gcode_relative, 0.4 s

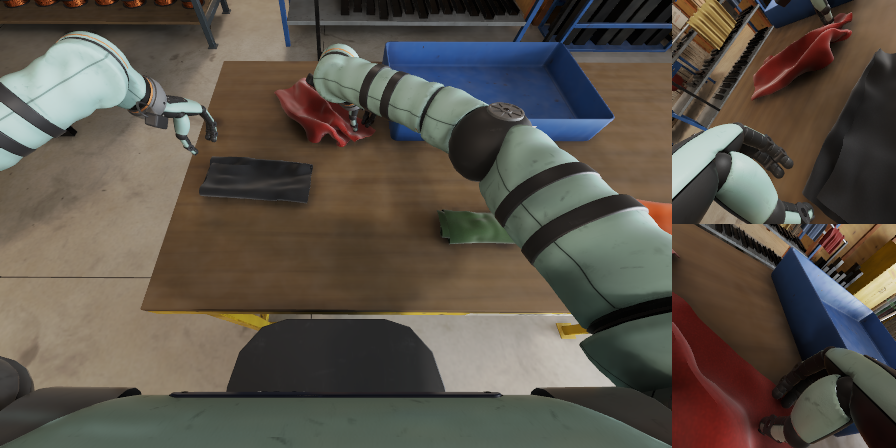R 654 -60 13, 0 3 -100, 66 -75 -2, 19, tips 13 23 105, 17 56 105, 4 55 105. L 528 279 77, -15 2 -99, -90 42 14, 36, tips 12 -14 104, 18 -63 105, 3 -63 105. Base. Head 0 55. Camera 133 2 478, 46 0 -89, 0 -100 0

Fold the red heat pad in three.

T1 G91 G1 X0.6 Y0.2 Z0.3 A0.0 B0.0 C0.0 S50.3
T1 M100 (thumb) 0.0 -2.2 -0.2
T1 M100 (index) -0.3 6.8 -1.8
T1 M100 (middle) 0.0 10.3 -1.1
T2 G91 G1 X0.0 Y0.0 Z0.0 A0.0 B0.0 C0.0 S36.2
